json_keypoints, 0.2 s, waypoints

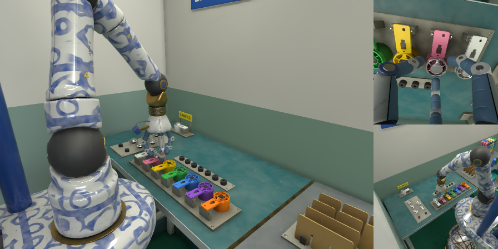R 356 161 54, 0 0 -100, 39 92 0, 47, tips 0 -31 146, 28 16 147, -28 16 147. Base. Camera -41 -468 416, 61 73 -32, 77 -64 -1
{"arm": {"points": [356.0, 160.1, 173.6, 343.2, 129.6, 53.5, 369.8, 191.4, 53.8], "thumb": [0.0, -31.0, 146.4], "index": [27.8, 15.5, 147.0], "middle": [-27.6, 16.1, 146.8]}, "base": [0.0, 0.0, 0.000]}

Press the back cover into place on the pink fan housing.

{"arm": {"points": [346.0, 159.8, 185.4, 329.5, 121.6, 65.2, 363.4, 198.8, 65.6], "thumb": [0.0, -39.5, 146.2], "index": [35.2, 19.6, 147.0], "middle": [-35.1, 20.2, 146.8]}, "base": [-0.1, 0.0, 0.000]}
